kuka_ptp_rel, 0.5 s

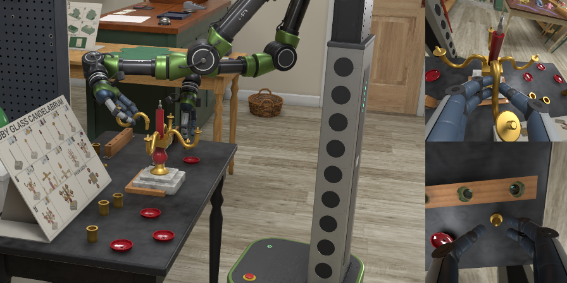R joints -44 12 80 34 -70 119, 403 166 798, 0 0 -100, 16 -99 0, 34, tips 0 -26 146, 12 25 147, -12 25 147. L joints 23 32 58 -66 -107 -141, 431 529 942, -80 7 -60, 0 99 11, 5, tips 0 11 145, 12 -11 146, -12 -11 146. Torso joints 667. Base. Camera -439 2148 1491, 33 -89 -32, -93 -36 3

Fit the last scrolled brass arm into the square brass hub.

R: GRIP(34.2)
L: PTP_REL {A1 0.06, A2 -1.35, A3 1.02, A4 -0.40, A5 0.41, A6 -0.03}
L: GRIP(0.0)
